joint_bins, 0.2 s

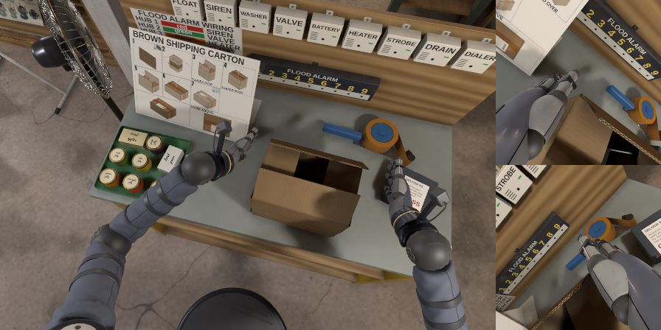R joints 34 42 -24 115 48 -66 110, 599 -163 286, 36 86 -37, 75 -50 -43, 29, tips 55 104 74, 27 143 97, 5 153 102, -17 145 97, -40 124 84. L joints 34 27 -29 111 39 -75 112, 590 72 231, 25 -88 -41, -69 -46 55, 29, tips 55 -104 74, 27 -143 97, 5 -154 102, -18 -145 97, -40 -123 85. Torso joints 799. Base. Camera 263 6 992, 35 13 -93, 34 -94 -1

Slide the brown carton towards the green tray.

125 125 126 120 159 104 142 79 128 128 128 128 128 128 128 128 128 128 128 128 128 128 128 122 123 131 138 135 105 162 77 128 128 128 128 128 128 128 128 128 128 128 128 128 128 128 128 128 128 128
